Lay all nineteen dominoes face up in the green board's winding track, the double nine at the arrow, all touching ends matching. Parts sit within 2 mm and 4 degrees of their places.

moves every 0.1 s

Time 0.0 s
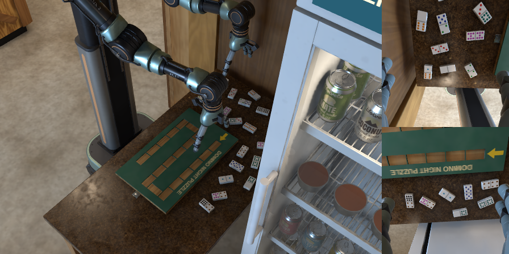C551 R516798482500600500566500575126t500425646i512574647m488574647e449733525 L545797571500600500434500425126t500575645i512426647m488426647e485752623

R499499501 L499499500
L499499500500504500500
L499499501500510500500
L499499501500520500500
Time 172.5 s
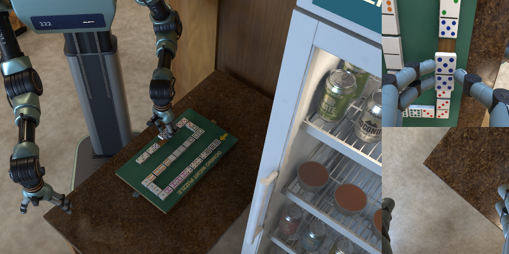C551 R383822424500600500600500507126t500425646i512574647m488574647e365757502 L475833513501600501423500564022t500519645i512480646m488481646e477767592

L495507498499501501500
L493514494499502501500
L494516495
L497514499t500493498i500506499m500506499
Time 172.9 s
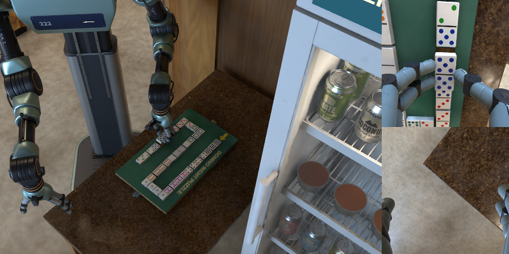C551 R383822425500600500600500507126t500425646i512574647m488574647e365757502 L473838512500600500425499566022t500519645i512480646m488481646e473768590

L499510501t500498500i500502500m500502500
L500506501t500501500i500499500m500499500
Lt500502500i500498500m500498500
Lt500503500i500496500m500496500
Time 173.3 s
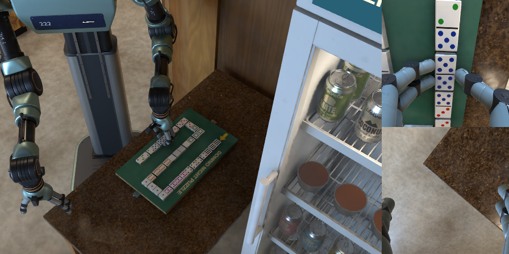C551 R383822425500600500600500507126t500425646i512574647m488574647e365757502 L473841512500600500425500566025t500521645i512479646m488479646e472769590

Lt500504500i500496500m500496500
Lt500505500i500496500m500496500
Lt500505500i500497500m500497500
hold
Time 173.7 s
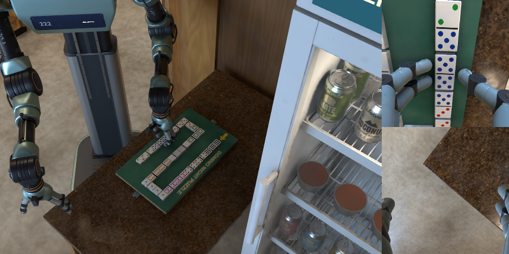C551 R383822425500600500600500507126t500425646i512574647m488574647e365757502 L472841511500600500425500566034t500526645i512475646m488475647e472769590

hold
Li500499500m500499500
L500500501
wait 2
L500492501m500499500
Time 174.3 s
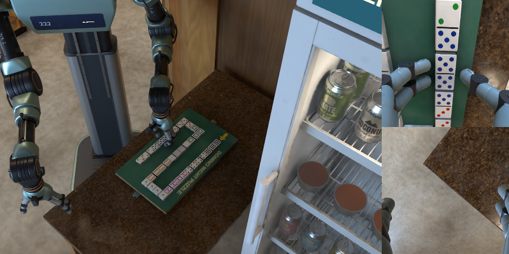C551 R383822424500600500600500507126t500425646i512574647m488574647e365757502 L473841512500600500425500566037t500528645i512474646m488474646e472769590

L500484501
L498480502
L496478504
L493474506
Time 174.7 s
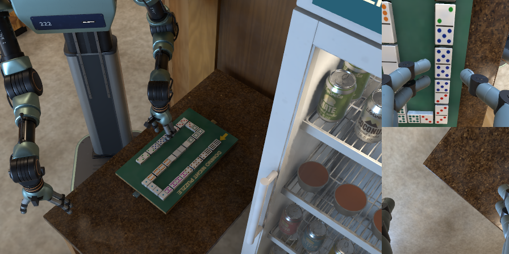C551 R383822424500600500600500507126t500425646i512574647m488574647e365757502 L472833512500600500425500566037t500528645i512473646m488473647e473768592

L491469508
L490466509
L491465509
L493471507
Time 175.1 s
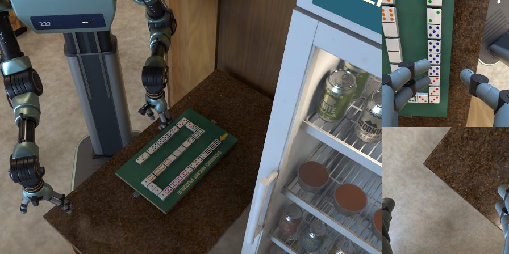C551 R383822425500600500600500507126t500425646i512574647m488574647e365757502 L468818516500600500425500566037t500528645i512473646m488473647e471766595

L495481505
L497490503
hold
hold
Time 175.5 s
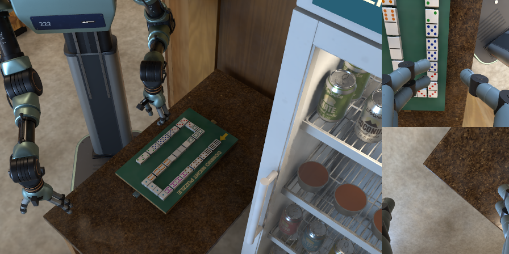C551 R383822424500600500600500507126t500425646i512574647m488574647e365757502 L467814517500600500425500566037t500528645i512473646m488473647e470766596

hold
hold
hold
hold
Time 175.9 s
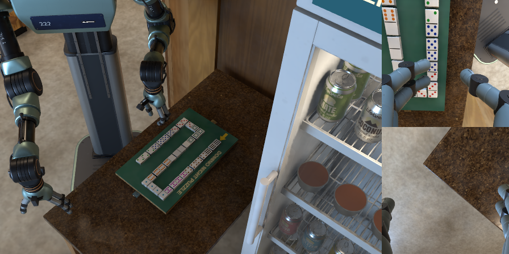C551 R383822424500600500600500507126t500425646i512574647m488574647e365757502 L467815517500600500425500566037t500528645i512473646m488473647e470766595

hold
hold
hold
hold
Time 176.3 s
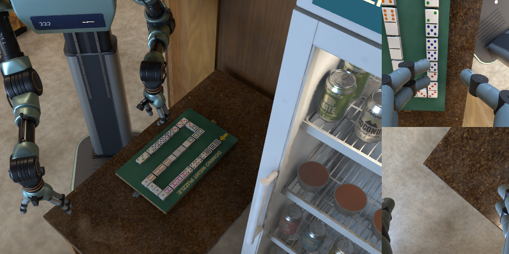C551 R383822424500600500600500507126t500425646i512574647m488574647e365757502 L467815517500600500425500566037t500528645i512473646m488473647e470766595

done
